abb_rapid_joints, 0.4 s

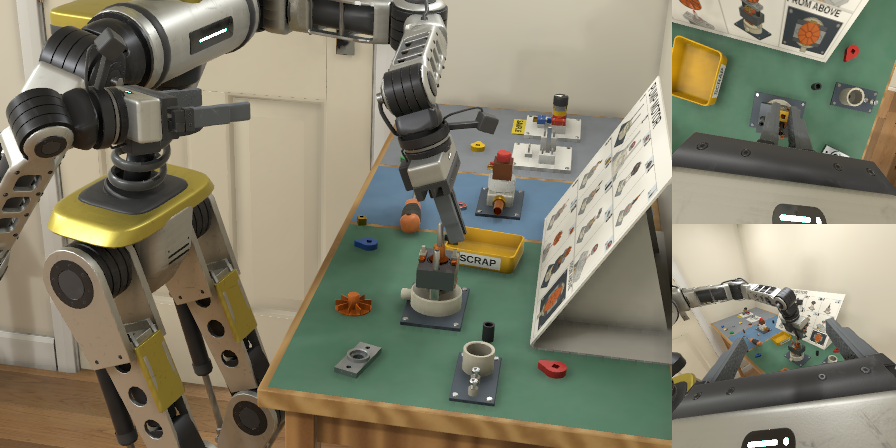R joints -13 42 59 130 -50 79 -41, 295 -292 349, 51 86 -7, 86 -50 14, 110. L joints 88 4 -92 78 -112 87 89, 514 -34 125, 34 8 -94, 23 -97 0, 13. Torso joints 428. Base. Camera 944 -1324 753, -39 82 -42, 90 43 1
T_ROB_R: MoveAbsJ [-12.7,42.5,59.2,129.8,-49.9,78.7,-40.6], vmax, fine, tool0;
T_ROB_R: g_MoveTo 110.0;
T_ROB_L: MoveAbsJ [88.5,3.8,-92.0,78.5,-111.7,87.0,88.8], vmax, fine, tool0;
T_ROB_L: g_MoveTo 12.7;
Set_torso [427.8];
Set_base [0.0,0.0,0.0];

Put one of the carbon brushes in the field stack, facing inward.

T_ROB_L: MoveAbsJ [88.1,3.9,-92.3,78.3,-112.4,86.4,89.2], vmax, fine, tool0;
T_ROB_L: g_MoveTo 0.0;
Set_base [-0.2,0.0,0.0];
